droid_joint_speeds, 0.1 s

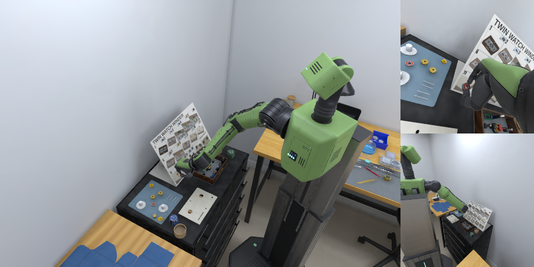R joints -24 46 110 -86 99, 310 -481 986, 1 -8 -100, 18 -98 8, 8, tips 17 31 107, 18 62 108, 6 45 63, -10 43 56. Torso joints 926. Base. Camera 872 346 2147, -48 -59 -66, -78 62 2

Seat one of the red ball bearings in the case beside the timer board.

[-0.36, -0.02, 0.35, -0.07, 0.00, 1.00, 0.000, 0.000, 0.000, 0.000, 0.000, 0.000, 0.000, 0.000, 0.000, 0.000, 0.000, 0.000, 0.000, 0.000, 0.000, 0.00]
